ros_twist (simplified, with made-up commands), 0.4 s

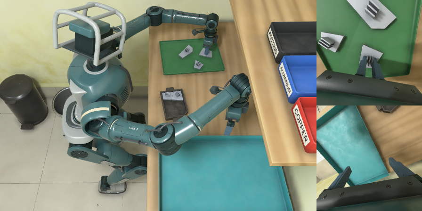R 531 -269 259, 0 0 -100, 35 94 0, 110. L 594 329 26, 0 -1 -100, 37 93 -1, 16. Base. Camera 210 -811 1183, 5 56 -82, 100 -9 0

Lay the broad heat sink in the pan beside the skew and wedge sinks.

right_twist: {linear: {x: 0.000, y: 0.000, z: 0.000}, angular: {x: 0.00, y: 0.00, z: 0.00}}
right_gripper: {position: 0.110}
left_twist: {linear: {x: -0.034, y: -0.047, z: 0.141}, angular: {x: 0.01, y: 0.02, z: -0.15}}
left_gripper: {position: 0.001}
cmd_vel: {linear: {x: 0.000, y: 0.000}, angular: {z: 0.000}}
